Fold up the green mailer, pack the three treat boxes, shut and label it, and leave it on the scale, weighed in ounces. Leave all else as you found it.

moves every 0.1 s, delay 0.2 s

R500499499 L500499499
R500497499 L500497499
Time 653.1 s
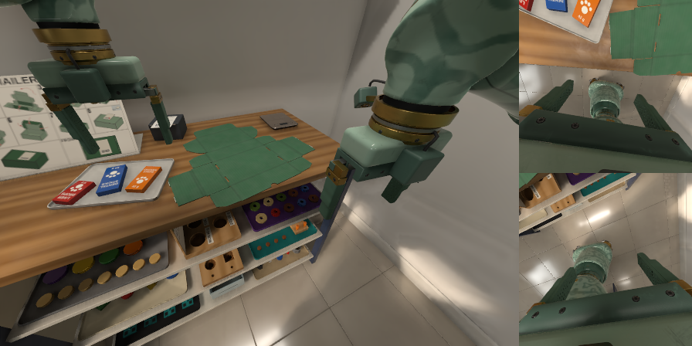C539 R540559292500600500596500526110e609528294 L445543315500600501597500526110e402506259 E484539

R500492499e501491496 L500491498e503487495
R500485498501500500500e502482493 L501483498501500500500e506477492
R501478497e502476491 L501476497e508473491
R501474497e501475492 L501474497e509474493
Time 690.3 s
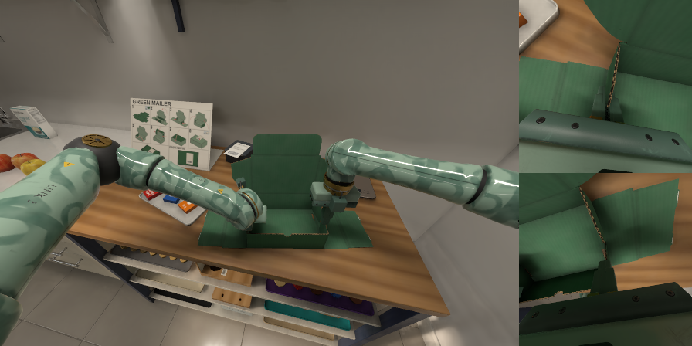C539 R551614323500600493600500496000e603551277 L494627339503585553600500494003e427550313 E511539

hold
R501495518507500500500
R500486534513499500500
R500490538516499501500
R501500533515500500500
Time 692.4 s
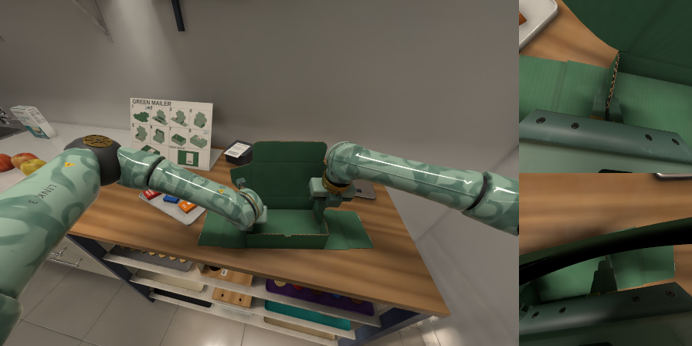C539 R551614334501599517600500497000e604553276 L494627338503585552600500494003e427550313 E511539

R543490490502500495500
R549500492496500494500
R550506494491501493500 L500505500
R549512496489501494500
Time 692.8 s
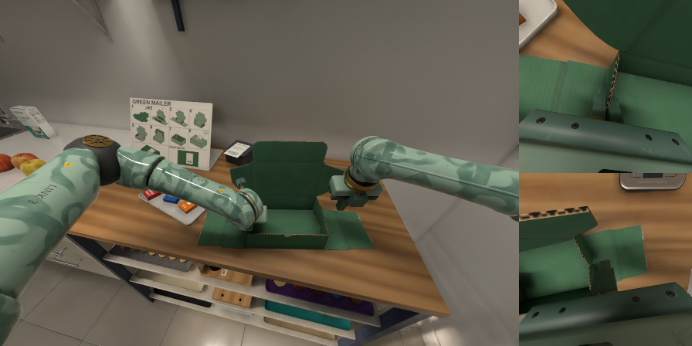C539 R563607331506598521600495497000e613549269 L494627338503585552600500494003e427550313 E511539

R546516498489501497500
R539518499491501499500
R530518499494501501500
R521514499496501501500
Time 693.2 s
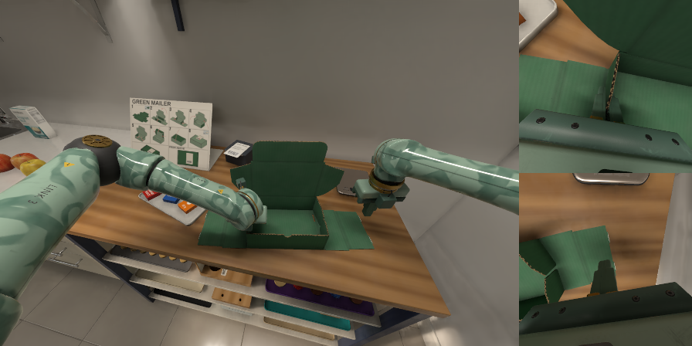C539 R586613328512599505599488497000e617550264 L494627338503585552600500494003e427550313 E511539

R512508500
R506504501499500500500
R504503501
hold
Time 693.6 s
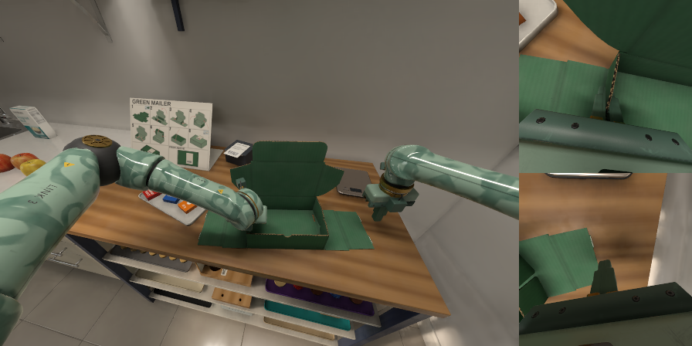C539 R594618327511599500599489496000e619553262 L494627338503585552600500494003e427550313 E511539

hold
hold
R499510500500500501500 L500505500500500499500
R499520500500500502500 L500505500500500497500e496502499
R500524500500500503500 L500505500500500495500e492503498
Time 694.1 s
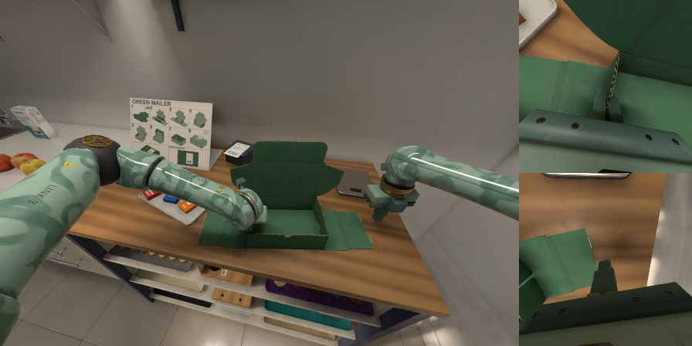C539 R595618327511599499599489497000e619553262 L494627338503585552600500494003e427550313 E511539

R498522500 L500505500500500495500e492504498
R492515500500500502500
R487507500500500504500
R487498500500500509500
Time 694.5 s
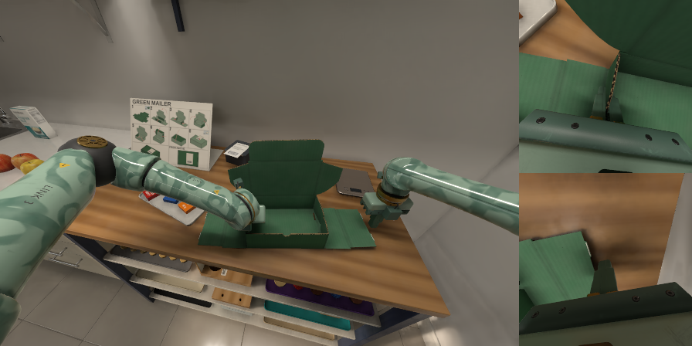C539 R594628327508600499600492497000e618558262 L494628338508585552600495494003e424550312 E511539

R488493500500500515500
R485490501501500519500 L500505500500500501500
R483490501501500519500 L501505500500500502500
R482490501501500519500 L501505500500501502500
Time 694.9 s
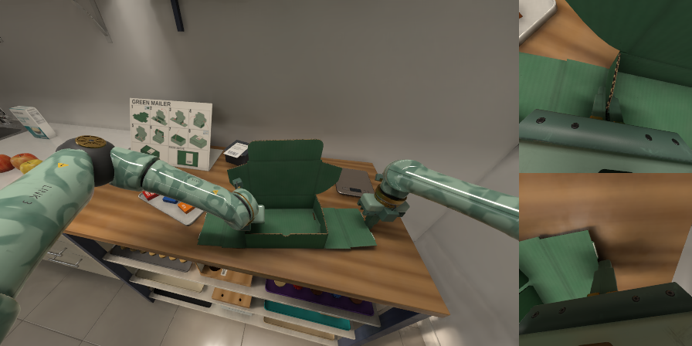C539 R590628327495600500600505496000e618560261 L493627338507585552600495494003e424550312 E511539

R482492501500500520500 L501505500500501502500
R480495501500500520500
R481496501500500519500
R483490501501500519500
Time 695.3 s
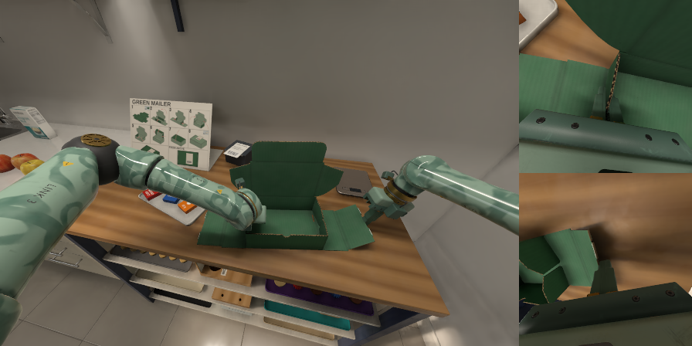C539 R585624328468595501595532497000e621561258 L493628338504585552600500494003e426550313 E511539

R483485501501500519510
R480480501500500518509
R474476501500500516525
R467478500500500511500
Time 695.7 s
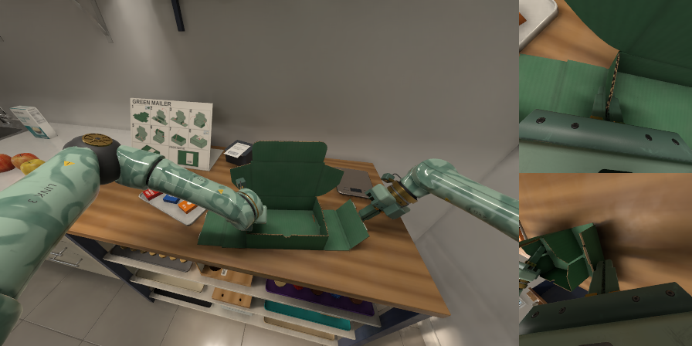C539 R577620328443582502582557497009e621565256 L494627338504585552600500494003e427550313 E511539

R461484500500500506536
R460493501
R462502501
R467507500500500498500
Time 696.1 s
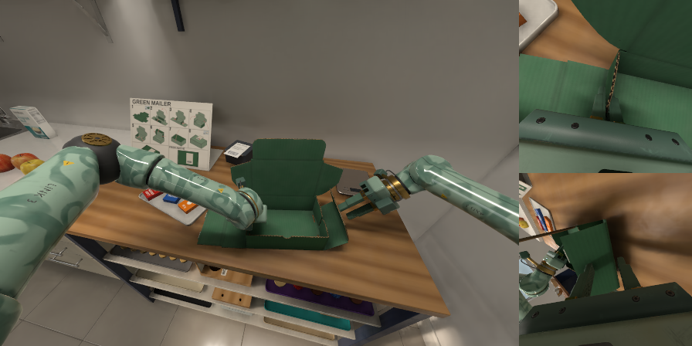C539 R564611328430571502571570497043e620566257 L494627338503585552600500494003e427549313 E511539

R474510500500500496500
R482515499499499490500
R490513500499500485500
R497506500499500483500
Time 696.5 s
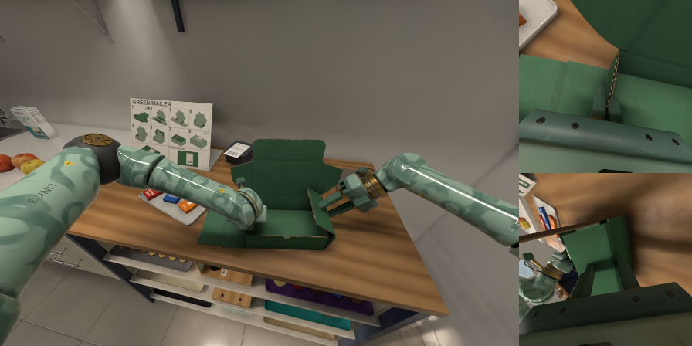C539 R550611329432573503573568498044e617567261 L494627339503585552600500494003e427550314 E511539

R499505500500500482503
R499506502502501482500
R498506503504501483500
R499507504505502484500
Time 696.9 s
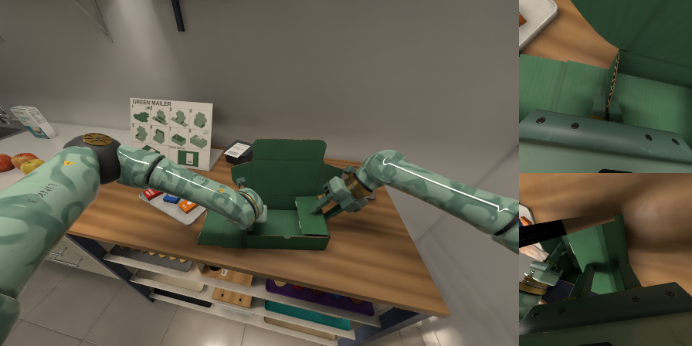C539 R547615329451587502587549497044e613562266 L494627338503585552600500494003e427549313 E511539

R499508506507502485500e492488510
R500508507508503485500
R500508506509503485497
R500508505511502487500
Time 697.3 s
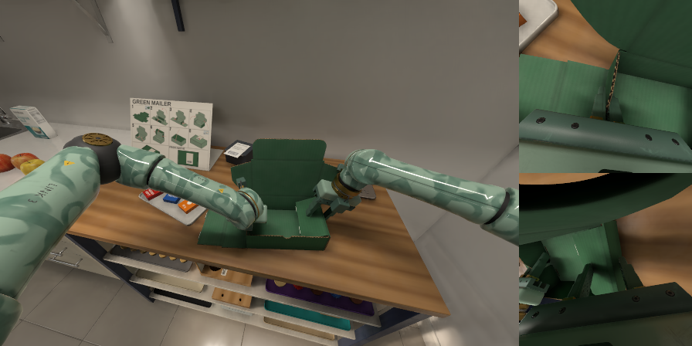C539 R547617331473596510596527497047e610557271 L494627338503585552600500494003e427549313 E511539

R501510504513501489496
R501511504514501490500
R501511504514501491496
R502512505515501495500
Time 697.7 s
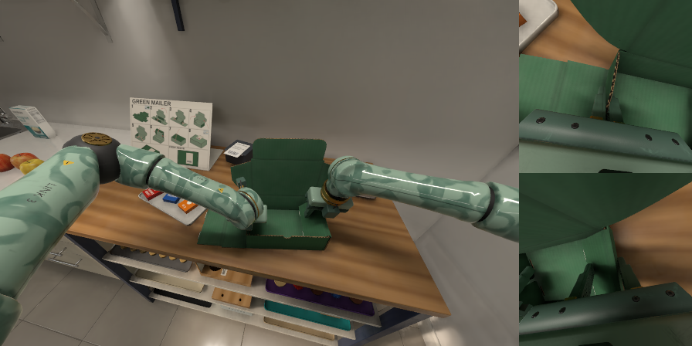C539 R547620333493596526600508497043e607555273 L494627338503585552600500494003e427549313 E511539

R501513505515500499487
R503508503510500500500
R502503501504500501490
R504500501501500501490
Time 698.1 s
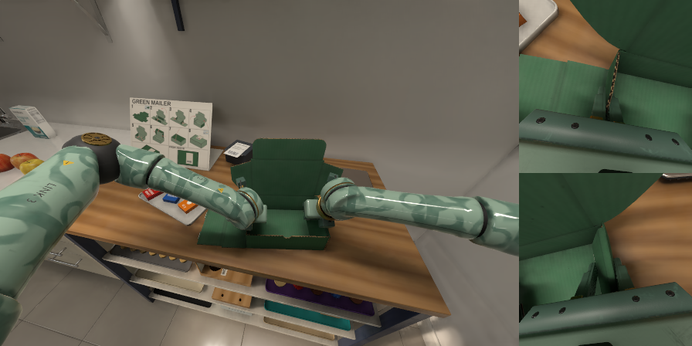C539 R548625335503588547600499496029e607559272 L494627339503585552600500494003e427549313 E511539

R505499501501500500490
R507498501501500499490
R508498501500500499490
R506498501500500499490
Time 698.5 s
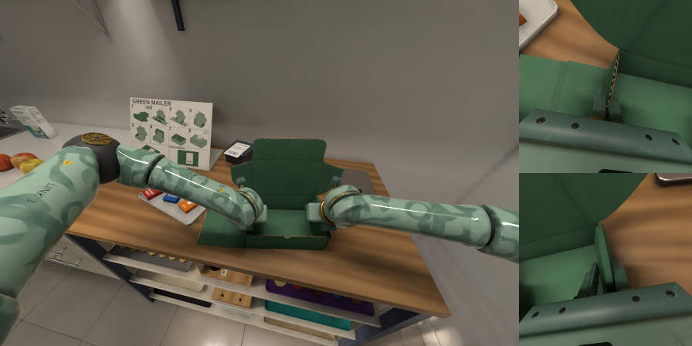C539 R549625335501586551600501496024e609560270 L494627338503585552600500494003e427549313 E511539

R505499501500500499490
R503499501500500499492
R502500501500500499493
R502500501500500499494
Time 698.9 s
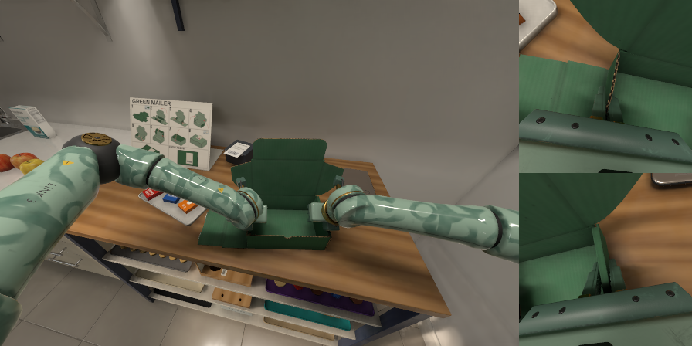C539 R551624334501586551600501497014e611560269 L494627338504585552600500494003e427549313 E511539

R501499501500500499495
R501499501500500500495
R501498501500500500495
hold
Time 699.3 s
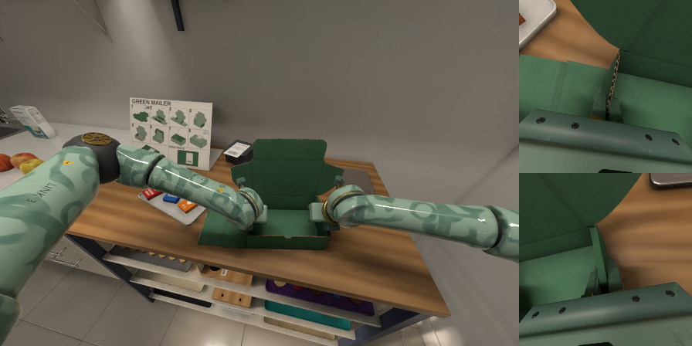C539 R551624334502586551600500496010e610560269 L494627338504585552600500494003e427549313 E511539

R500497501
hold
hold
hold
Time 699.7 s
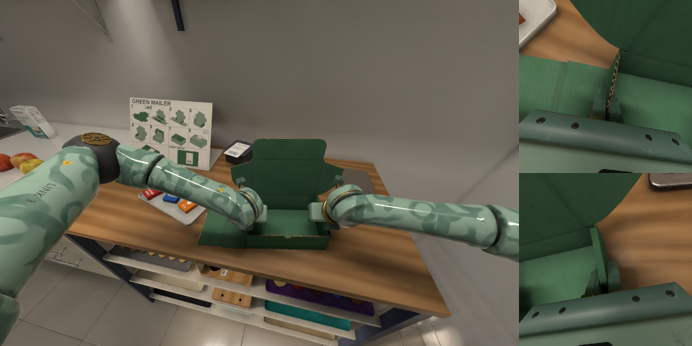C539 R551624335503586551600499496010e610560270 L494627338504585552600499494003e427549313 E511539

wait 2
R500499500500500502510
R500499500500500502504
hold
R500500500
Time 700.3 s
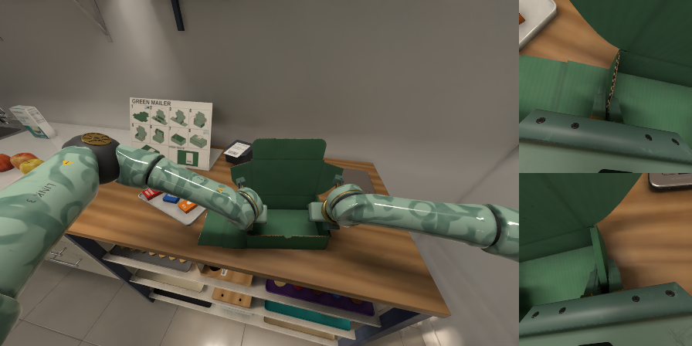C539 R551623335503586551600499496017e610559270 L494627338504585552600500494003e427549313 E511539

R500505500
R500514500501500500500
R500515500
R500508500
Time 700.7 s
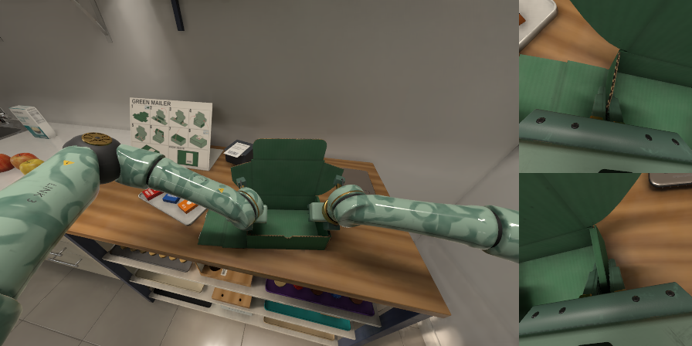C539 R551625335502586552600500496013e610560269 L494627338503585552600500494003e427549313 E511539

R500504500500500500487
R500500500
R500499501
hold
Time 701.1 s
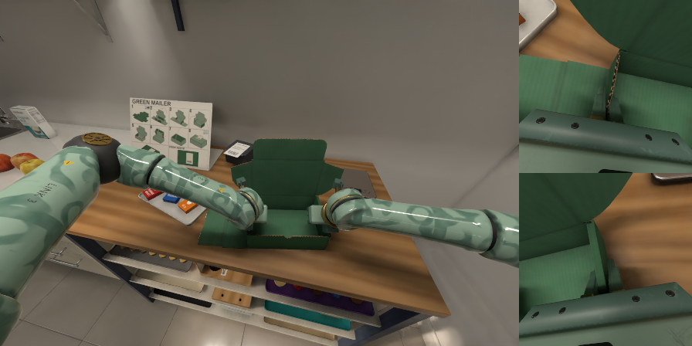C539 R551627335502586551600500496010e610562269 L494627338503585552600500494003e427549313 E511539

hold
hold
R500498501
R500497501
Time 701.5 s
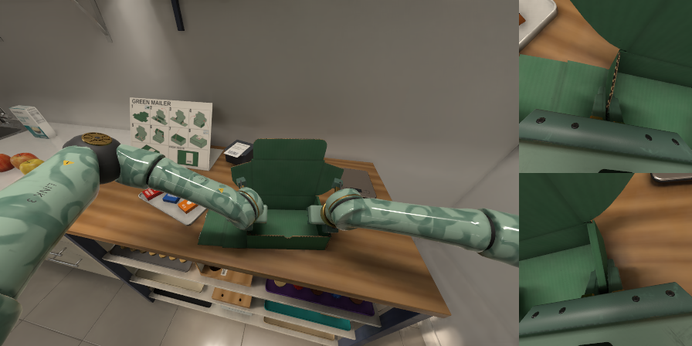C539 R551627334503586551600498496009e610562270 L494627338503585552600500494003e427549313 E511539

hold
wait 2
R500501501501500502507
R500505501
R500507500
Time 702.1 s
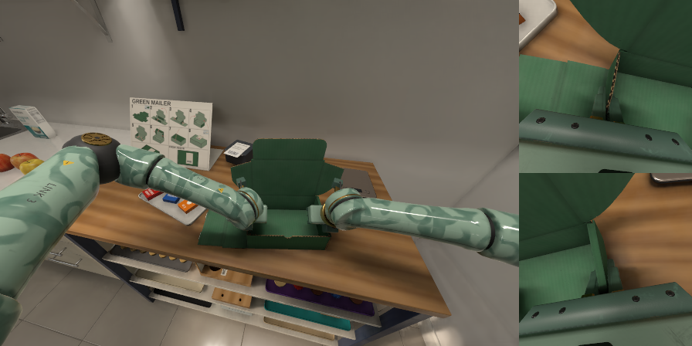C539 R551627334504586551600498496009e610561270 L494627338504585552600499494003e427549313 E511539

R500510500
R500510500
R500510500
hold
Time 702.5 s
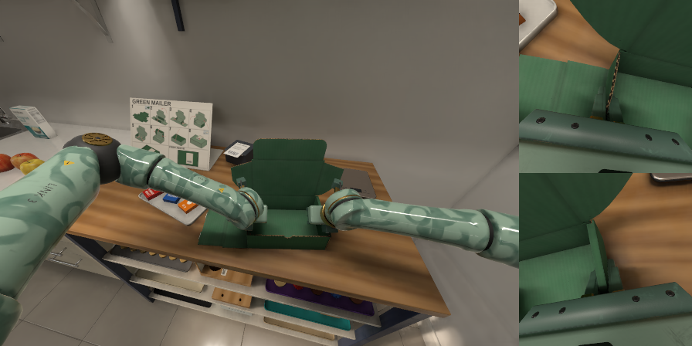C539 R551627335503586552600499496010e610562270 L494627338503585552600500494003e427549313 E511539

hold
R500505500501499501490 L499506500500500501523
R500502500 L499504500
R500501500 L499491499497499501500
L500476498493499500500
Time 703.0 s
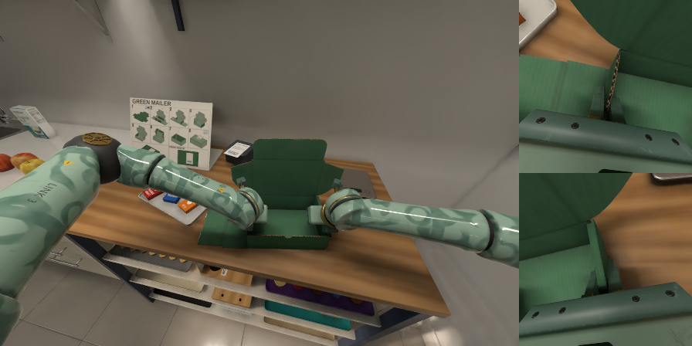C539 R551627335503586551600499496009e610562270 L494627338503586551600500494022e427549313 E511539

L500465499489499500500
L499464499485499500500
L498465499482499501500
R501501500 L494468496481499501484
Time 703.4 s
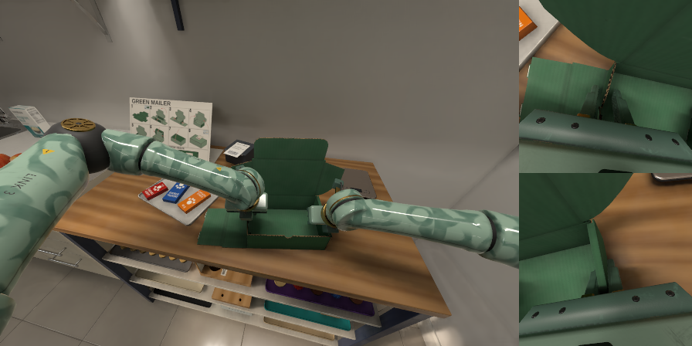C539 R551627334502586552600499497009e610562269 L494618337502590543600500495026e425543312 E511539

R507501500e504497497 L481477487484500503500
R512500500 L467488481488500506486
R509500499 L456499486491499507500
L450506495492499507495
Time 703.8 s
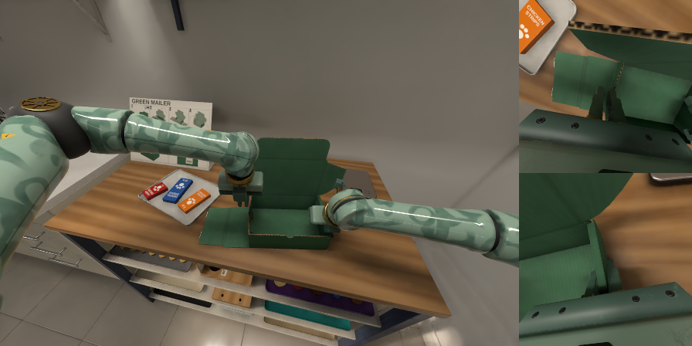C539 R553627334502586551600499496009e611561268 L488605334498598517600503496004e422534311 E511539

L448512500493499506500
L451517501493499504500
L459519500494499502500
L467519500496500500500
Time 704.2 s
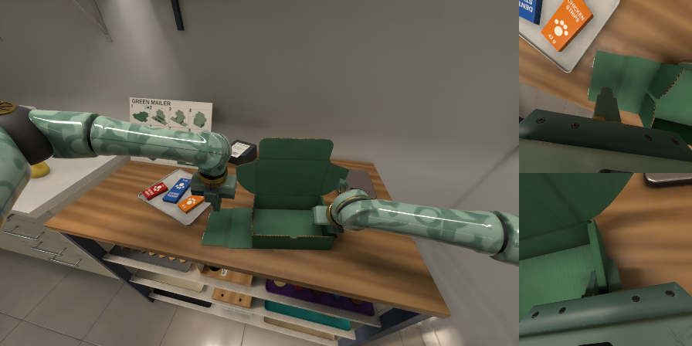C539 R555627334502586551600499497009e612561267 L467609332489599506599511496000e409534306 E511539

L477514500498500499500
L487509500
L494505500499500500500
L497502500
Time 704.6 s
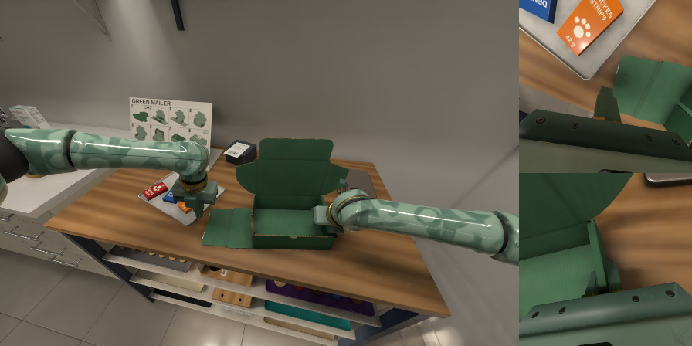C539 R555627334502586551600499497009e612561267 L454616332490599501599510496000e399539302 E511539

L498500500
L499500499
hold
hold
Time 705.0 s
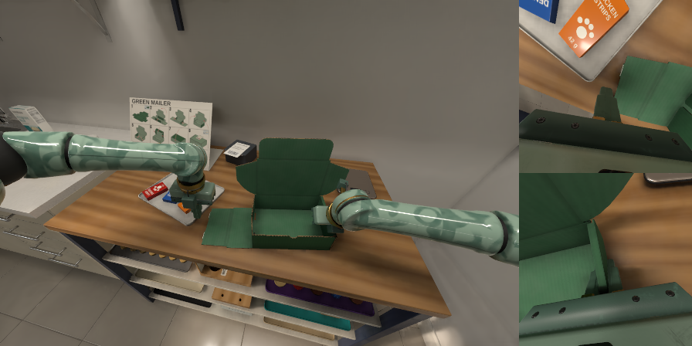C539 R555627334502586551600499497009e612561267 L453617332490599500599510496000e398540301 E511539

R500500500501500502500 L501510500500500499500
R501500500501500504500 L501519500500500498500
R501500500501500505500 L501523499500500497500
R500499500501500505500 L503522499
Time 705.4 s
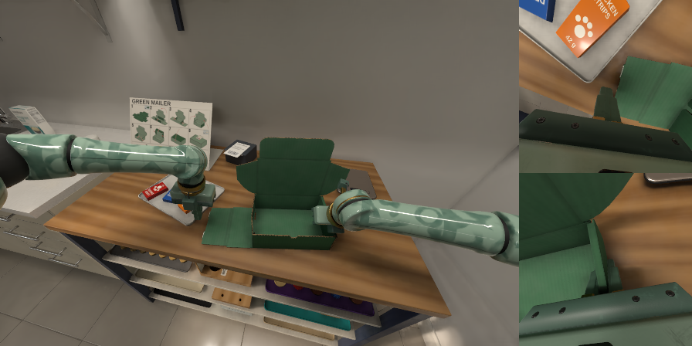C539 R555627334501586552600501497009e612561267 L453620332490600500599510496000e398541301 E511539

L508516499500500498500
L513507499500500496500
R500500500 L514498499500500490500
L514492499500500484500
